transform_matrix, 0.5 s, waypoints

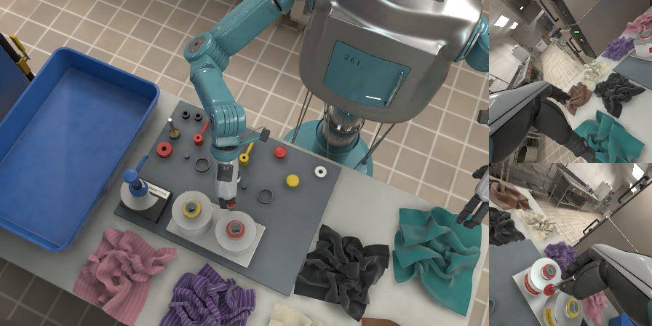R 571 -183 1134, -1 0 -100, 96 30 -1, 4, tips 16 36 124, 24 54 125, 6 55 126. L 381 318 1244, 0 0 -100, -100 0 0, 96, tips 15 12 123, 21 -106 124, 4 -106 125. Base. Camera 868 -6 2198, -34 -16 -93, -43 90 0
right matrix: -0.296 0.955 -0.013 0.571 0.955 0.296 -0.001 -0.183 0.003 -0.013 -1.000 1.134; gripper: 0.004; thumb: 0.016 0.036 0.124; index: 0.024 0.054 0.125; middle: 0.006 0.055 0.126
left matrix: 0.001 -1.000 0.000 0.381 -1.000 -0.001 0.001 0.318 -0.001 0.000 -1.000 1.244; gripper: 0.096; thumb: 0.015 0.012 0.123; index: 0.021 -0.106 0.124; middle: 0.004 -0.106 0.125
base: 0.000 0.000 0.000

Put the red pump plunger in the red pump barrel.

right matrix: -0.305 0.953 0.001 0.617 0.953 0.305 0.002 -0.144 0.001 0.001 -1.000 1.144; gripper: 0.000; thumb: 0.016 0.045 0.121; index: 0.023 0.050 0.124; middle: 0.006 0.049 0.123
left matrix: 0.001 -1.000 0.000 0.381 -1.000 -0.001 0.000 0.318 0.000 0.000 -1.000 1.244
